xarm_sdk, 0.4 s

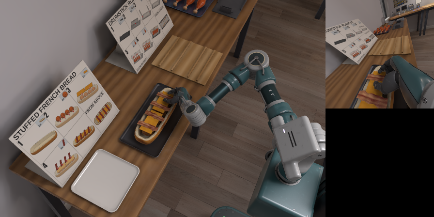R 589 -251 73, 81 1 -58, 2 -100 0, 16, tips 15 25 124, 15 67 125, 6 45 63, -11 43 56, -22 42 51. Base. Camera 227 545 1212, 25 -52 -82, -88 -47 3
arm.set_servo_cartesian([588.5, -251.1, 73.1, 179.6, -54.6, 1.4])
arm.set_gripper_position(141)
arm.move_thumb(14.6, 25.2, 124.1)
arm.move_index(15.2, 67.4, 124.9)
arm.move_middle(6.4, 45.0, 62.6)
arm.move_ring(-10.5, 43.4, 55.6)
arm.move_little(-22.0, 41.5, 50.8)
base.move(0.0, 0.0, 0.0)

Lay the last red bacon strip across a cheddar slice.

arm.set_servo_cartesian([587.3, -250.3, 90.5, 179.8, -54.2, 1.5])
arm.set_gripper_position(298)
arm.move_thumb(15.1, 10.6, 124.1)
arm.move_index(15.2, 82.4, 124.9)
arm.move_middle(6.4, 43.3, 70.5)
arm.move_ring(-10.5, 41.2, 60.8)
arm.move_little(-21.5, 39.9, 55.4)
